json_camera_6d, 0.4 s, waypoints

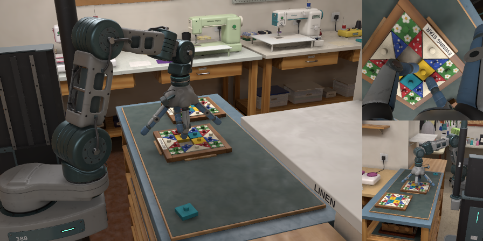R 3 34 1208, 3 92 39, -26 -37 89, 27, tips 0 -23 157, 124 0 138, 0 23 157, -124 0 138. Base. Camera 547, -4 -92 -39
{"arm": {"position": [0.003, 0.034, 1.208], "rotation": [-0.965, 0.131, -0.226, -0.259, -0.365, 0.894], "gripper": 0.027, "thumb": [0.000, -0.023, 0.157], "index": [0.124, 0.000, 0.138], "middle": [0.000, 0.023, 0.157], "ring": [-0.124, 0.000, 0.138]}, "base": [0.000, 0.000, 0.000]}

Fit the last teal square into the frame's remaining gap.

{"arm": {"position": [0.003, 0.026, 1.164], "rotation": [-0.965, 0.131, -0.226, -0.259, -0.365, 0.894], "gripper": 0.031, "thumb": [0.000, -0.025, 0.157], "index": [0.123, 0.000, 0.139], "middle": [0.000, 0.024, 0.157], "ring": [-0.124, 0.000, 0.139]}, "base": [0.000, 0.000, 0.000]}
